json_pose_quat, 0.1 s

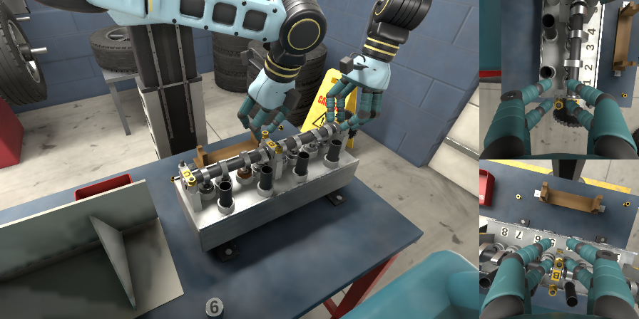R 408 62 193, -28 -7 -96, -24 97 -1, 20, tips 19 -18 131, 19 18 131, -19 18 131, -19 -18 131. L 475 233 192, 2 -30 -96, -100 -6 0, 20, tips 19 18 131, 19 -18 131, -19 -18 131, -19 19 131. Base. Camera 800 -191 509, -66 35 -66, 47 89 0
{"right": {"position": [0.408, 0.062, 0.193], "rotation": [0.146, 0.119, -0.982, 0.020], "gripper": 0.020, "thumb": [0.019, -0.018, 0.131], "index": [0.019, 0.018, 0.131], "middle": [-0.019, 0.018, 0.131], "ring": [-0.019, -0.018, 0.131]}, "left": {"position": [0.475, 0.233, 0.192], "rotation": [0.103, 0.719, -0.679, 0.108], "gripper": 0.020, "thumb": [0.019, 0.018, 0.131], "index": [0.019, -0.018, 0.131], "middle": [-0.019, -0.018, 0.131], "ring": [-0.019, 0.019, 0.131]}, "base": [0.000, 0.000, 0.000]}

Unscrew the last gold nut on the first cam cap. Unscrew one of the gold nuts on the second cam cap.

{"right": {"position": [0.409, 0.061, 0.193], "rotation": [0.146, 0.120, -0.982, 0.020], "gripper": 0.019, "thumb": [0.019, -0.016, 0.131], "index": [0.019, 0.017, 0.131], "middle": [-0.019, 0.016, 0.131], "ring": [-0.019, -0.017, 0.131]}, "left": {"position": [0.476, 0.233, 0.192], "gripper": 0.019, "thumb": [0.019, 0.017, 0.131], "index": [0.019, -0.017, 0.131], "middle": [-0.019, -0.017, 0.131], "ring": [-0.019, 0.018, 0.131]}}
